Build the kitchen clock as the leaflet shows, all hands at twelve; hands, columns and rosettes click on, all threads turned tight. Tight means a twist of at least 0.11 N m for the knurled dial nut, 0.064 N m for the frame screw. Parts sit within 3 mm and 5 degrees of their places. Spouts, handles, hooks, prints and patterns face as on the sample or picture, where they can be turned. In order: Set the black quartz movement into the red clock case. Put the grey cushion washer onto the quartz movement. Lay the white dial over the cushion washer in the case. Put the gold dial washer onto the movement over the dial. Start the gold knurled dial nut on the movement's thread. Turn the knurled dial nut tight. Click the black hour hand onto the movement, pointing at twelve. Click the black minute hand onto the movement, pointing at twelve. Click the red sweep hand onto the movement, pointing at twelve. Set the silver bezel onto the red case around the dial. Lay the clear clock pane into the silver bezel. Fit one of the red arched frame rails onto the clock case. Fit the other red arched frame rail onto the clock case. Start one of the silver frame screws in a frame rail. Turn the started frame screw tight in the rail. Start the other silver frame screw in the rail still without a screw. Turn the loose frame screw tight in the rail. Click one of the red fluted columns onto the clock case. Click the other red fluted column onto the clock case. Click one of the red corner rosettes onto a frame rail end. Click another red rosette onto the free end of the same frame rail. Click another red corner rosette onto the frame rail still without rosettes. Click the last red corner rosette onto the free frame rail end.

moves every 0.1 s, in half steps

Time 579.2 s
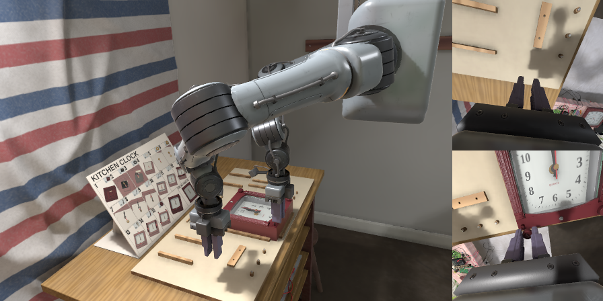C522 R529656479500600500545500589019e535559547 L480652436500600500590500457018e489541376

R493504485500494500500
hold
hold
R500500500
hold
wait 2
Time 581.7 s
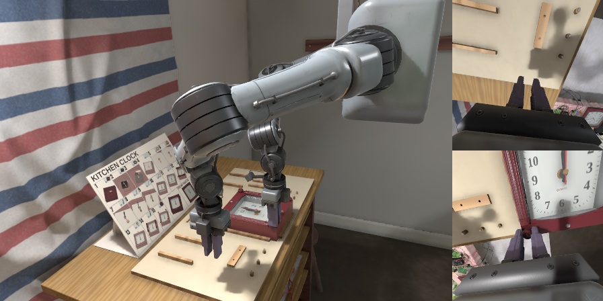C522 R526659479500600500543500590019e535560546 L480652436500600500590500457018e489541376

hold
R500504500
R500508500
hold
R500502500
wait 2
R500506500
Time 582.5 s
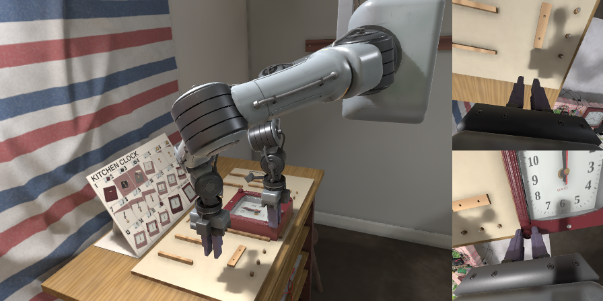C522 R526660479500600500543500590019e536560546 L480652436500600500590500457018e489541376

R500512500
R500516500
R500522500
hold
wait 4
R500510500
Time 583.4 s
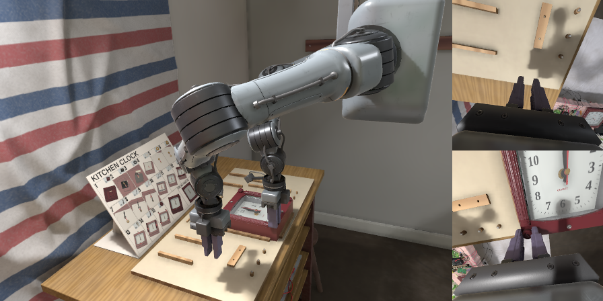C522 R526660479500600500543500590019e536561546 L480652437500600500590500457018e489541376

R500498500
R500496500
hold
R500496500
hold
hold
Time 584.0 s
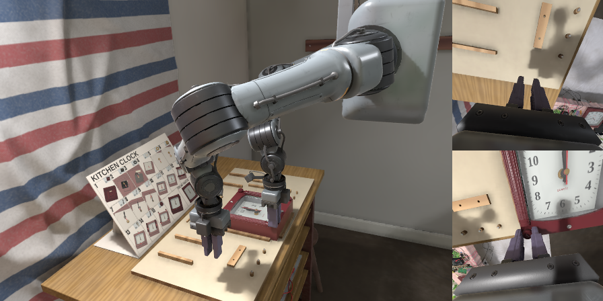C522 R526660480500600500543500590019e536560546 L480652436500600500590500457018e489541376

hold
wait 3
R500502500
R500504500500500500513
hold
hold
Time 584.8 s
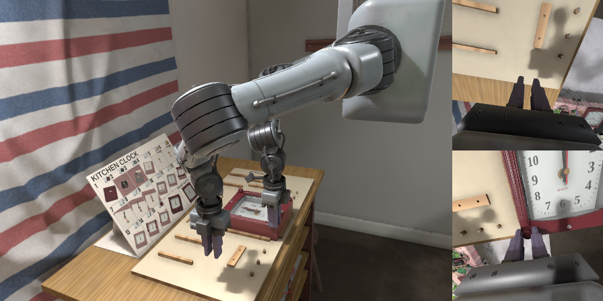C522 R526660480500600500543500590019e536561546 L480652436500600500590500457018e489541376

hold
hold
hold
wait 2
R500476504
R501454513
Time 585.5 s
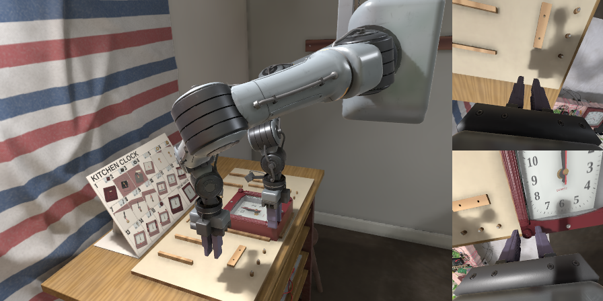C522 R526658480500600500543500590032e535559547 L480652436500600500590500457018e489541376

R504458538
R510474564 L500500500
R514488593
R517496613e534476603
R518500626e548476608
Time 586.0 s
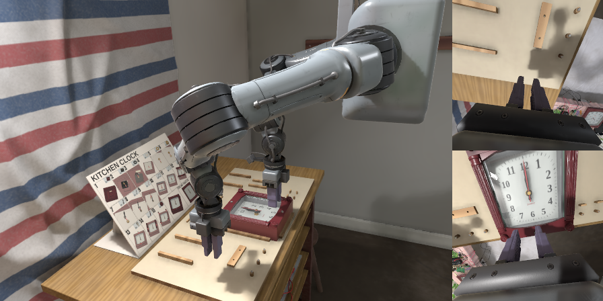C522 R528652497500600500543500590032e540553567 L480652436500600500590500457018e489541376

R519500628e559474609
R519502628
R519502628
R518500626
R519500623
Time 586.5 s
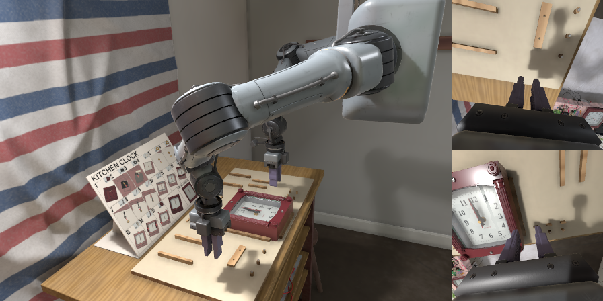C522 R534652536500600500543500590032e560546595 L480652436500600500590500457018e489541376

R517500613e579472562
R515500599e567474546
R509500568
R507502539
R501502517
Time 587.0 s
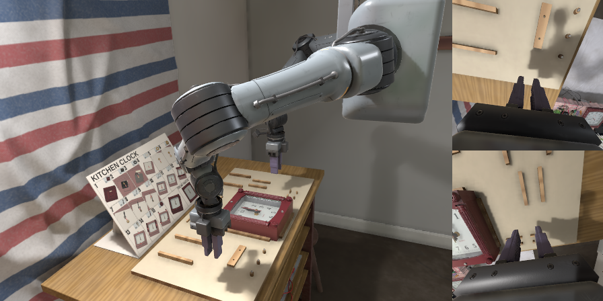C522 R538652558500600500543500590032e577541607 L480652436500600500590500457018e489541376

hold
R500500500
hold
hold
hold
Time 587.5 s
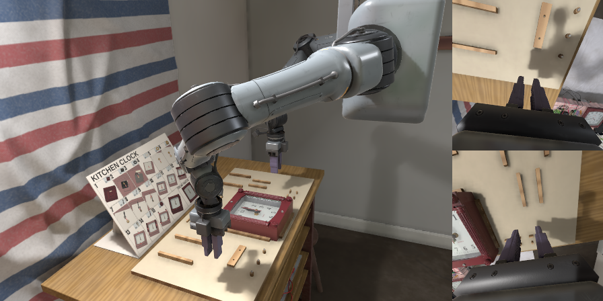C522 R538652560500600500543500590032e577541607 L480652436500600500590500457018e489541376

hold
hold
hold
hold
hold
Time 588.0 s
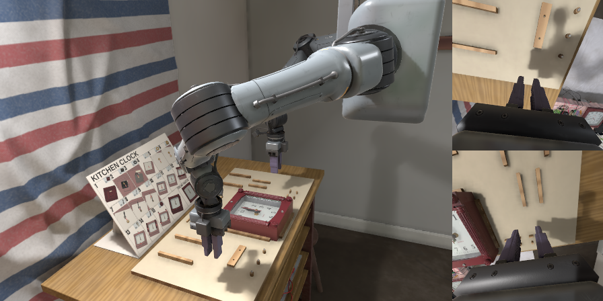C522 R538652559500600500543500590032e577541607 L480652436500600500590500457018e489541376

done
